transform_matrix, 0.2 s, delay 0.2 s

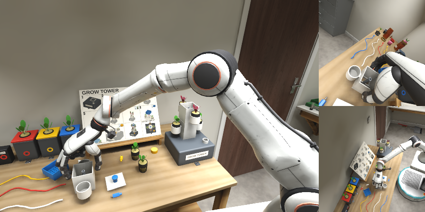R 439 595 91, 0 1 -100, -19 98 1, 87, tips 21 12 177, 34 121 178, 9 121 178, -14 57 94, -30 56 85. Base. Camera -140 394 616, 90 -17 -39, -17 -98 3
matrix: -0.982 -0.190 0.003 0.439 -0.190 0.982 0.008 0.595 -0.004 0.007 -1.000 0.091; gripper: 0.087; thumb: 0.021 0.012 0.177; index: 0.034 0.121 0.178; middle: 0.009 0.121 0.178; ring: -0.014 0.057 0.094; little: -0.030 0.056 0.085
base: 0.000 0.000 0.000

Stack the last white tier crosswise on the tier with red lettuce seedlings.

matrix: -0.982 -0.191 0.003 0.439 -0.190 0.982 0.008 0.595 -0.004 0.007 -1.000 0.091; gripper: 0.057; thumb: 0.021 0.026 0.177; index: 0.033 0.107 0.178; middle: 0.009 0.106 0.178
